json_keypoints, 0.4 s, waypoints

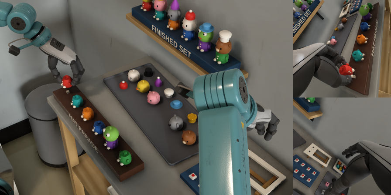R 569 -274 250, 0 0 -100, 100 0 0, 96, tips 15 -12 123, 21 106 124, 4 106 125. L 454 310 82, 0 0 -100, -74 68 0, 26, tips 15 -26 124, 23 -67 125, 7 -67 125. Base. Camera 120 -591 832, 43 61 -66, 82 -57 0
{"right": {"points": [569.4, -273.7, 370.2, 511.4, -273.6, 250.2, 627.4, -273.6, 250.2], "thumb": [15.0, -12.0, 123.1], "index": [21.2, 105.6, 124.3], "middle": [4.0, 106.3, 125.3]}, "left": {"points": [453.4, 310.4, 201.7, 436.8, 325.7, 81.6, 470.8, 294.5, 81.8], "thumb": [15.3, -25.7, 124.3], "index": [23.4, -66.9, 125.0], "middle": [6.6, -66.9, 125.0]}, "base": [0.0, 0.0, 0.000]}

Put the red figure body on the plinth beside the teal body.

{"right": {"points": [569.7, -273.7, 370.0, 511.7, -273.7, 250.0, 627.7, -273.6, 250.0]}, "left": {"points": [451.0, 314.2, 197.1, 439.9, 324.5, 77.0, 463.0, 303.4, 77.1], "thumb": [16.2, -38.3, 121.3], "index": [22.5, -60.5, 123.2], "middle": [5.7, -61.2, 123.1]}, "base": [0.1, 0.0, 0.000]}
